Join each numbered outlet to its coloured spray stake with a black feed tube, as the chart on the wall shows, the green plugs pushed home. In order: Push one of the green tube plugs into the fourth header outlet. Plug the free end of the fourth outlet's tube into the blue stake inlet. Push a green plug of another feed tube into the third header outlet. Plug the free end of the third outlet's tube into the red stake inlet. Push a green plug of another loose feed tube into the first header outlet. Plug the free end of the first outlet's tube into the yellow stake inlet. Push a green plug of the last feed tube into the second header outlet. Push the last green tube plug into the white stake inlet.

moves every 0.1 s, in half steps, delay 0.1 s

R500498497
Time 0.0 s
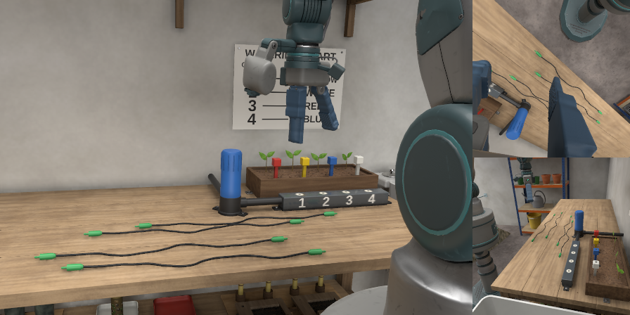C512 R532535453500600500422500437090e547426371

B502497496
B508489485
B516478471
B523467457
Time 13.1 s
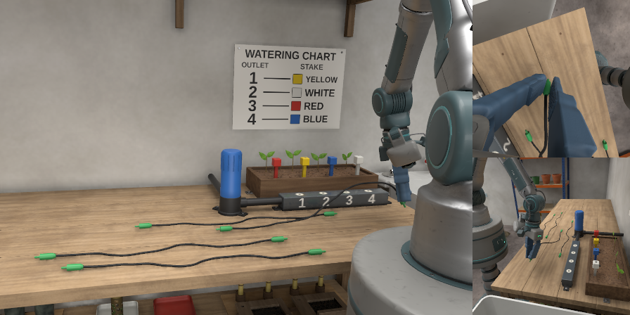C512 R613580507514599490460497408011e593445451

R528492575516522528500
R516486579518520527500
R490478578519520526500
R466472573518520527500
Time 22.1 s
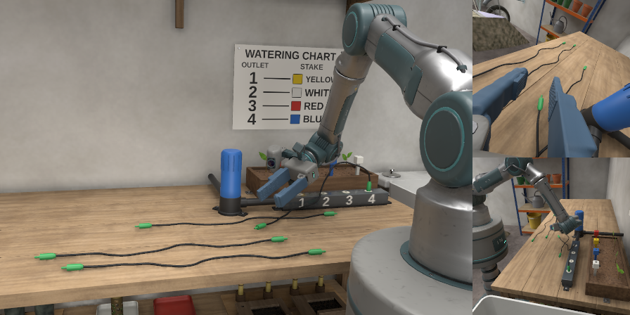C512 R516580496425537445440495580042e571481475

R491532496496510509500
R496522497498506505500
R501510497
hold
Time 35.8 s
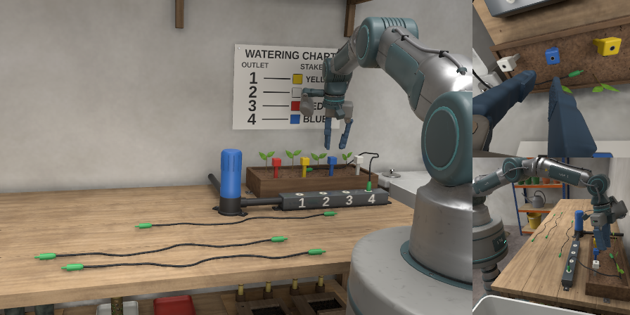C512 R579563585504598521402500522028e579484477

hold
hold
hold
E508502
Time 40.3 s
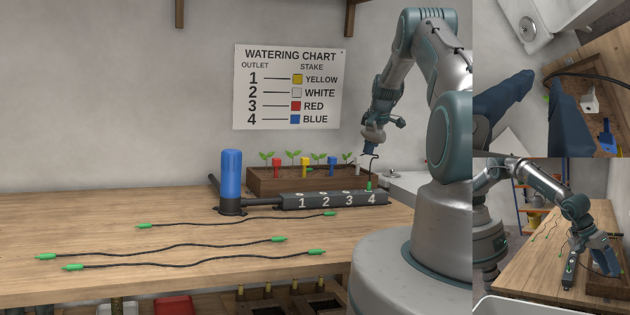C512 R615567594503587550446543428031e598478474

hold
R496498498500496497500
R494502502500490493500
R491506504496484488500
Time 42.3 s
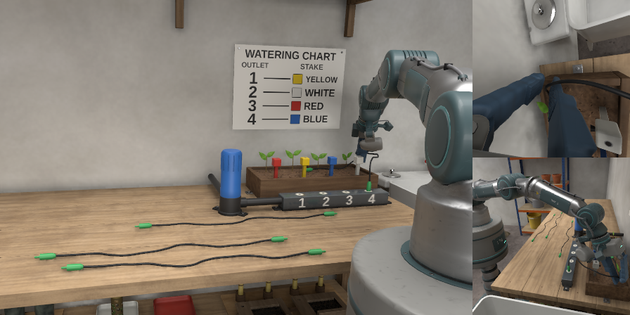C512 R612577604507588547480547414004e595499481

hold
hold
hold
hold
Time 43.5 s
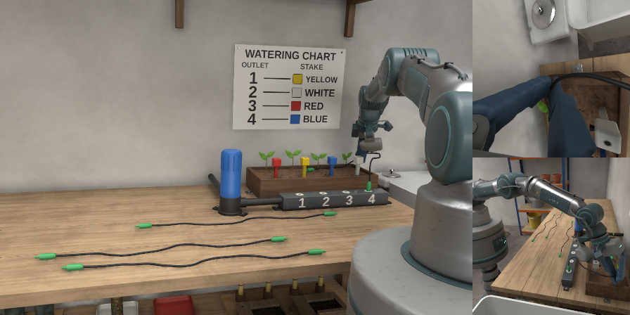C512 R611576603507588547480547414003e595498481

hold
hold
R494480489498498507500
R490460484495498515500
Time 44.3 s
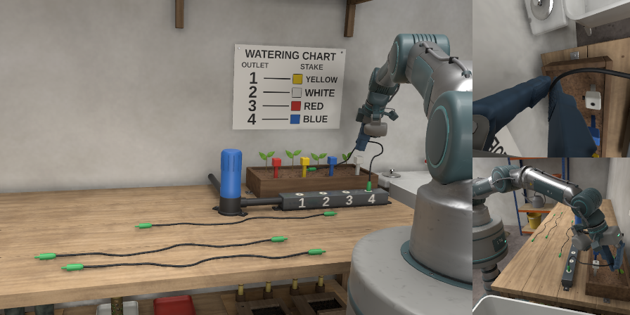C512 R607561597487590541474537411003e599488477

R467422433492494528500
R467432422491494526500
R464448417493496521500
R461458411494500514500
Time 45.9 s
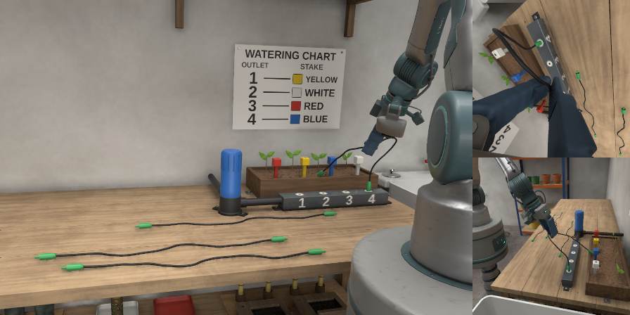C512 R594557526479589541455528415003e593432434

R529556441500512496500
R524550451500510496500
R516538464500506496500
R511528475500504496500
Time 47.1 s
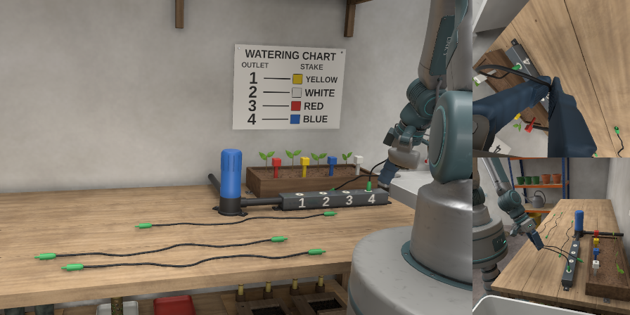C512 R600570514486589542450530419003e596434436

R499498498
R499498498
hold
hold
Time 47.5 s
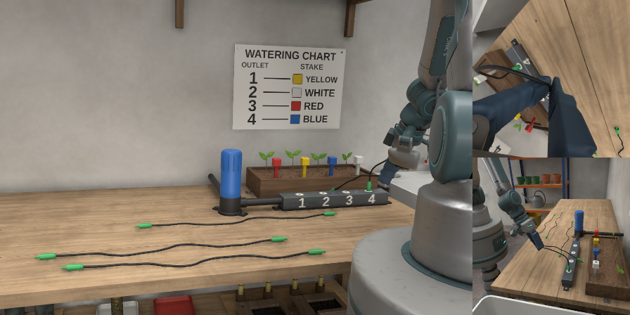C512 R600571514486589542450530419003e596434436

hold
R496490498500498507500
R495482499499494514500
R495474496497490523500
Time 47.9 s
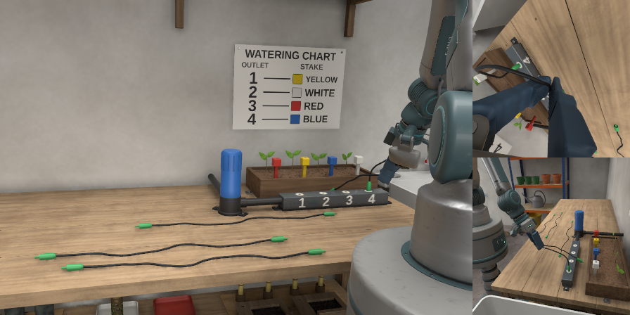C512 R600569514481589542450528418003e597434435

R494472494495488528500
R492470493494486531500
R491468491492484532500
R492470488490478530500
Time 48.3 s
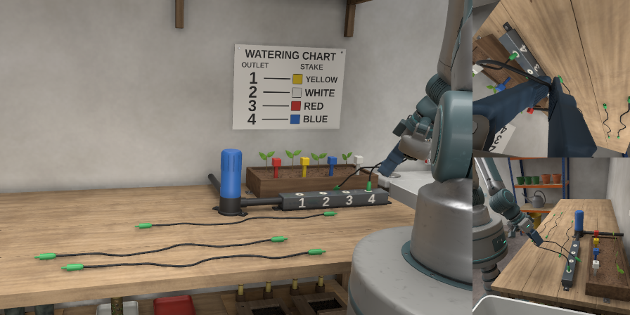C512 R598563514458584535454513412003e603435436

R491474486490474525500
R491484484490470517500
R493490483492466512500
R494496483494464506500
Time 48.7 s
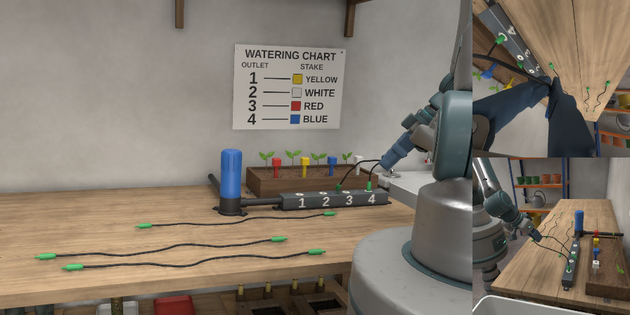C512 R597560511441579518473501404003e608440440

R496500485493464504500
R495504485492464502500
R496506486494464501500
R497504488494464501500
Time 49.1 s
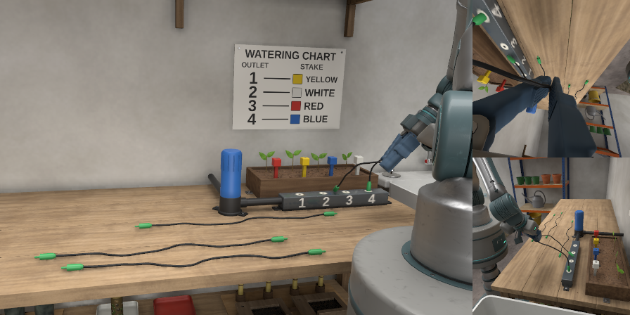C512 R597561508438578497500496400003e610445446

R500504488494464498500
R498506488494464498500
R497508490494464497500
R498510489496464497500
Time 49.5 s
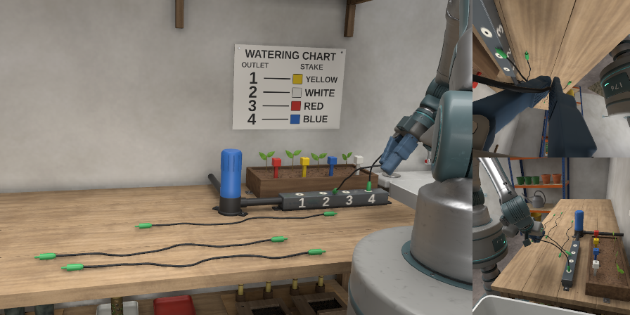C512 R597562506442578477526491404003e609451453

R498514489497464497500
R499524489499464496500
R498538489503464492500
R498550490508464492500
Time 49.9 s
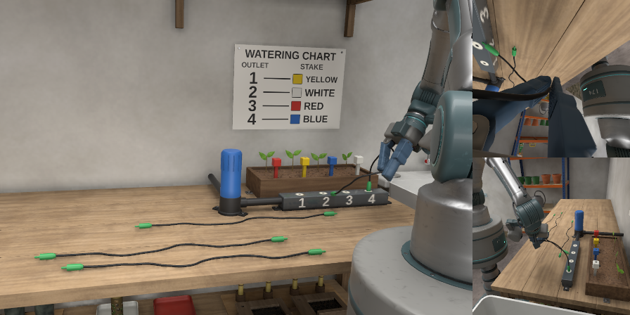C512 R597568505453580462551489414003e606457459

R497558492511466492500
R499568494512474491500
R498576496514484491500
R500574497513492490500
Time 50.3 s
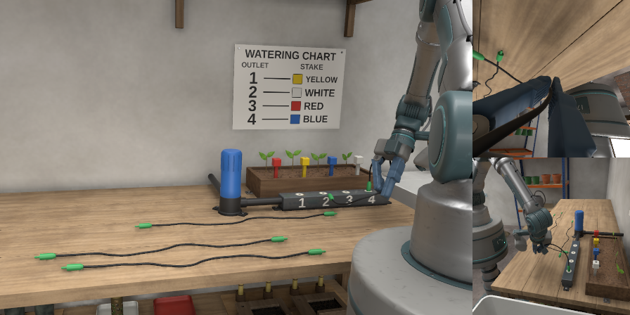C512 R596583504465585461566493425003e602462463

R501562498512498492500
R498546499510500495500
R498532499505500497500
R498516499
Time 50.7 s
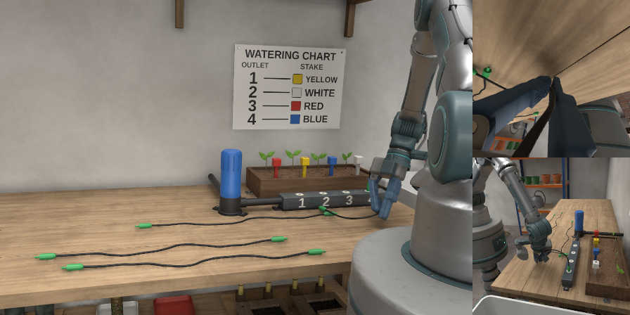C512 R597594504469589465567494426003e602465466

R498502499501500498523
hold
hold
R500498497
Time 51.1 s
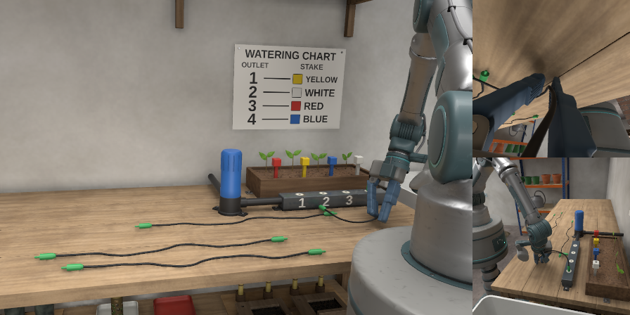C512 R597595504469589466567494426023e602465466

R500496497
R500484497
R497466497
R497442497
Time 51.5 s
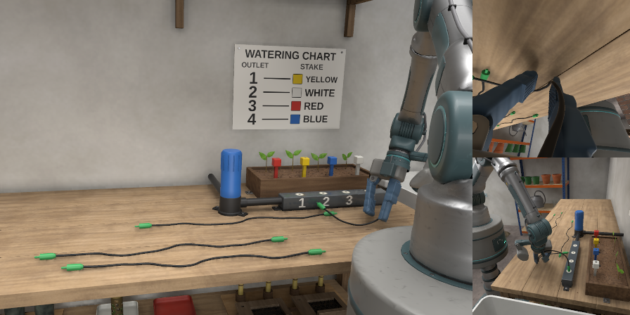C512 R597592504469589466567494426026e602463465

R500422497500500500516
R500410497
R500408497
R497420497
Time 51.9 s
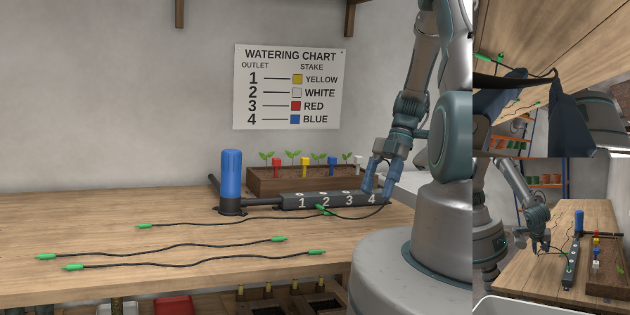C512 R597574504470589466567495426042e600453457

R498436499
R498464499
R500486497
hold
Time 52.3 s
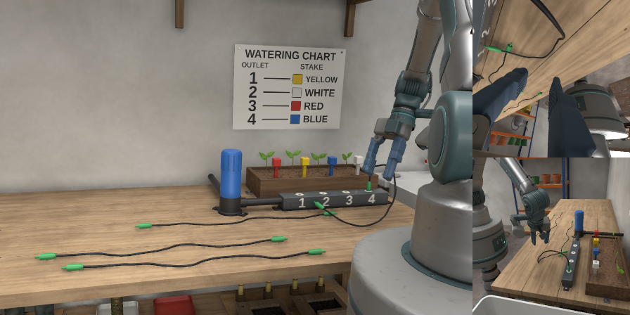C512 R597566504470589466567495426042e599449454

hold
hold
hold
R498498499491528489500
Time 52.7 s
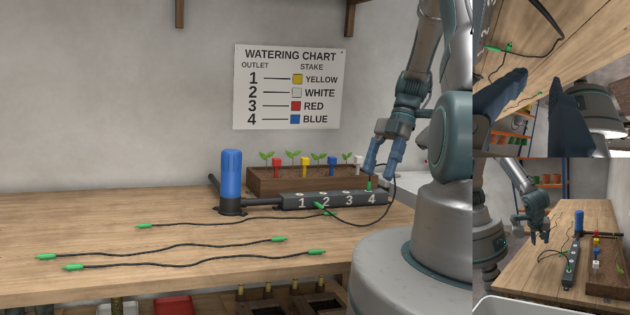C512 R597566504469589466567494426042e599449454

R498498499480558477500
R498498499472580470500
R497498496469590465500
R499498497468596462500
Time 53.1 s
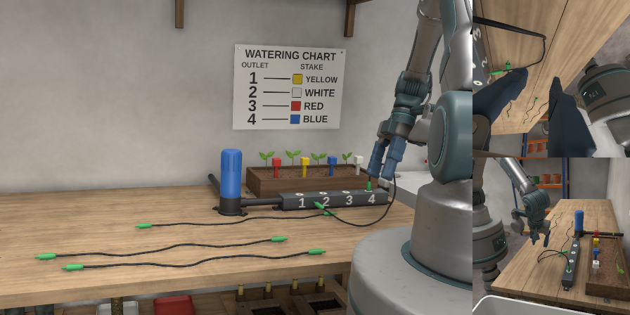C512 R597566504469589466516469406042e599450454

R498496498467598461500
R498496496466598464500
R499498496466598463500
R499498498466598463500
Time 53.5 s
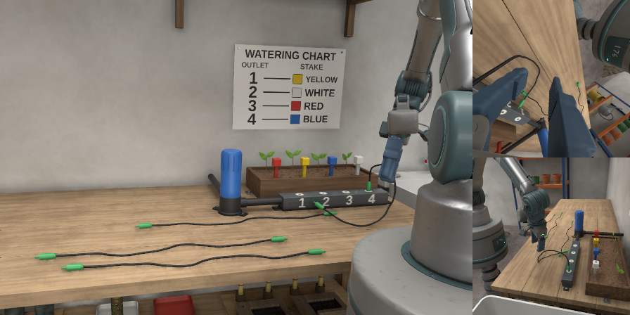C512 R597566504469589466442454432042e599449454

R499498498467596462500
R499498499466596463500
R498496496468598463500
R499496497468598464500
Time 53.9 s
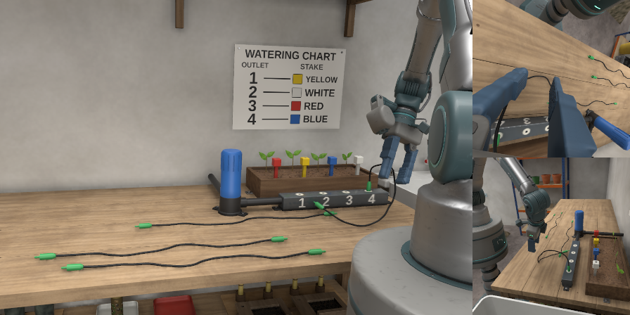C512 R597566504470589466405468501042e599449454

R498498498467598462500
R498498498467598463500
R496498499468592467500
R486498504480570486500
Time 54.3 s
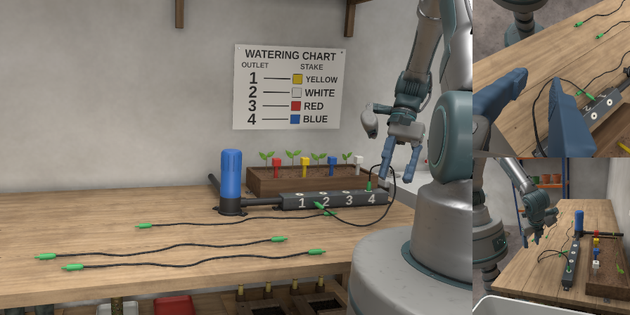C512 R596566504469589466427500568042e599450454

R473500509496548507500
R466500514505536517500
R465500515506534519500
R466500516507534519500
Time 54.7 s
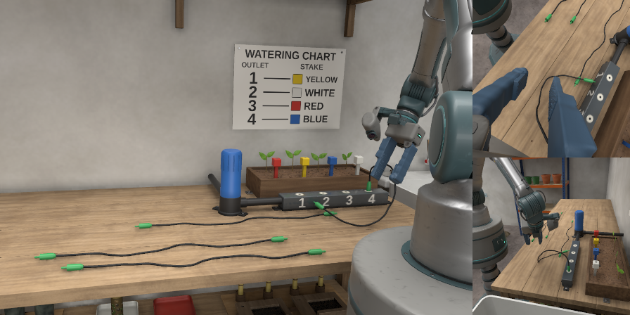C512 R590567507453585477452496587042e602449453

R468500516505534519500
R467500514506534519500
R466502514506534519500
R467502516507534519500
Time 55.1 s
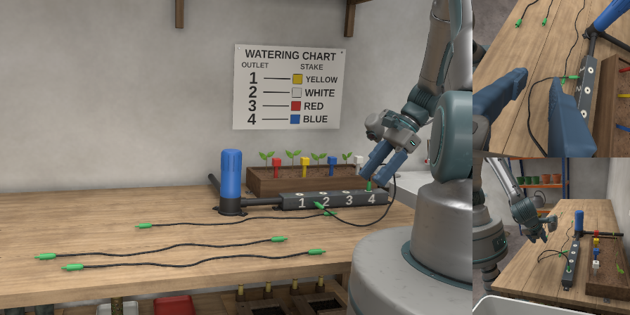C512 R583567511438578494476488596042e604449452

R470502516506534518500
R470502517506534519500
R470502515506532519500
R470504516505532518500
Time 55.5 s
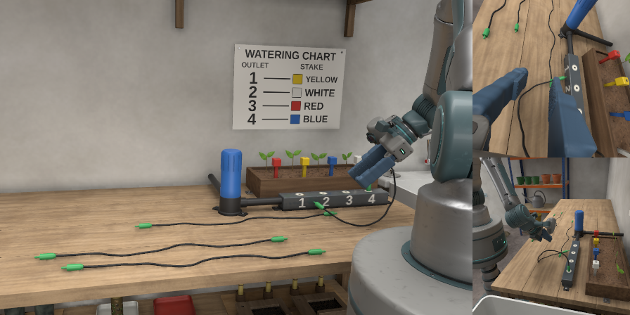C512 R578568514430570511500484599042e605448451

R471504517506534518500
R471506518506534518500
R472506517506534520500
R475508516505534519500
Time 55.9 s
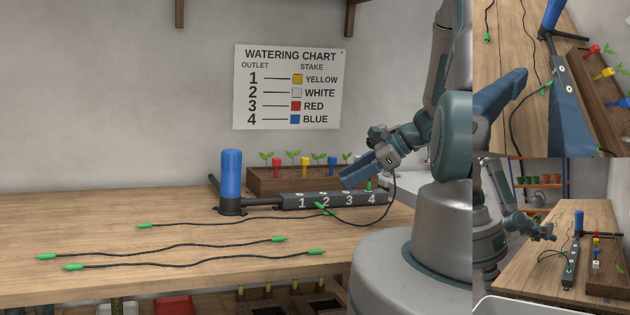C512 R571570519426558534529482594042e605450453

R478510517506534519500
R479512516506534519500
R479514517505534518500
R482516515505534518500
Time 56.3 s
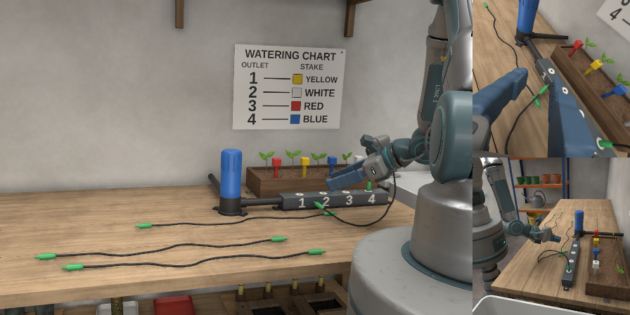C512 R567573523430548552551484584042e604453456

R486518514506534518500
R489520513507534518500
R489520513505534518500
R491520511503530516500
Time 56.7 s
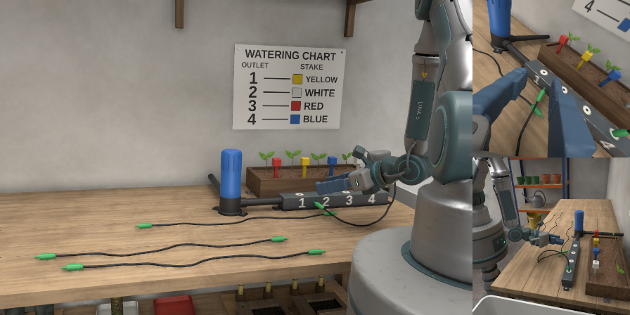C512 R565578526439538570572489568042e601460462

R495518509504526514500
R497518505504516509500
R495518503503508503500
R496512501
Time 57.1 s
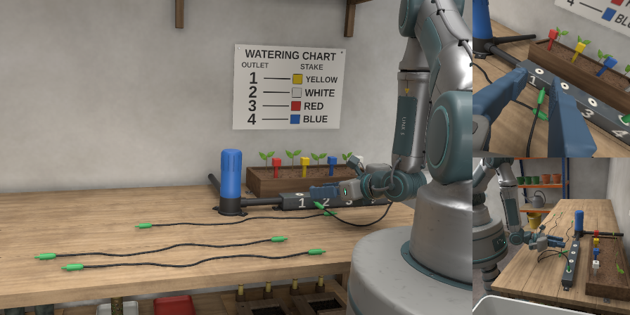C512 R564583529449531580583495556042e596469469

R498504498500502500500
hold
hold
R495510505502498502481
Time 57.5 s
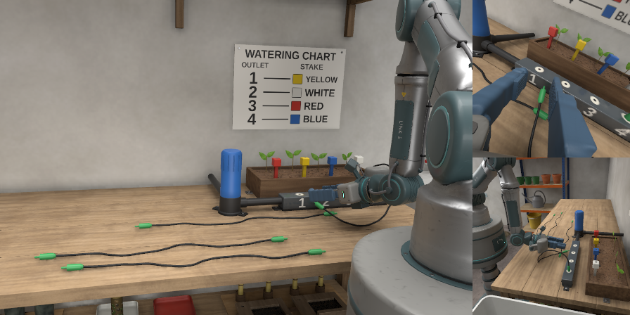C512 R563584529449531580584495555042e595470470

R492526512505498503500
R493534511
R498530502
R500520498502500500500
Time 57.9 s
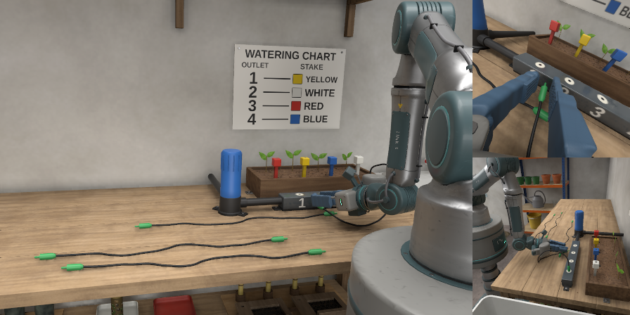C512 R562590531448529580583495555023e595477474

R499514496502500500477
R497506497
R497500497
hold
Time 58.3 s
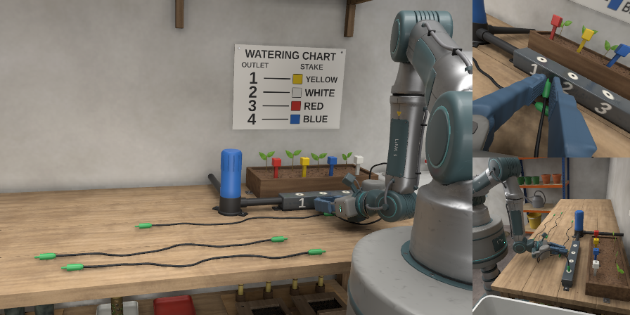C512 R562592531448528581583495555011e596480475

hold
hold
hold
hold
R499478491
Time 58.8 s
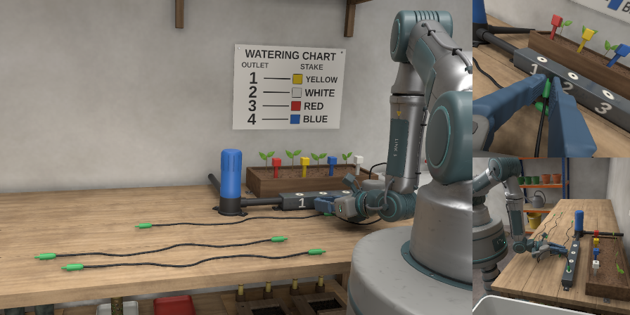C512 R562592531448528581583495555011e596480475

R498458485500498500500
R492448479499486497500
R483452472499472496500
R475460467499464496500
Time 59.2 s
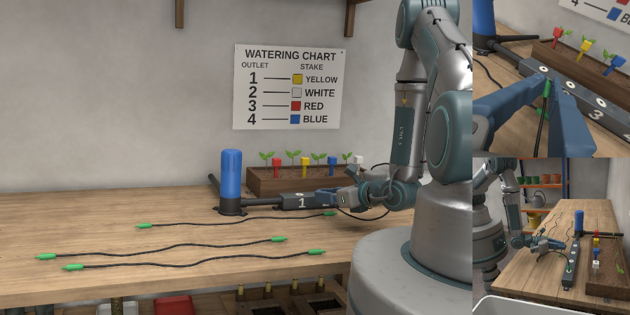C512 R561583527441529575577494563011e598470470

R468466461499462496500
R463472460500460494500
R458478457500460494500
R457484457500460494500
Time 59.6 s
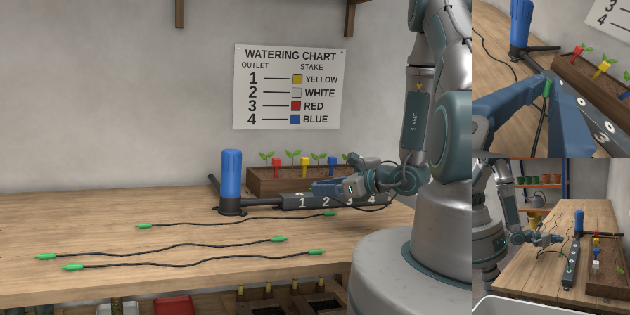C512 R553578519424532556557491582011e599464466

R455488456499460496500
R454490457500460496500
R453492457498460495500
R453492459499460493500
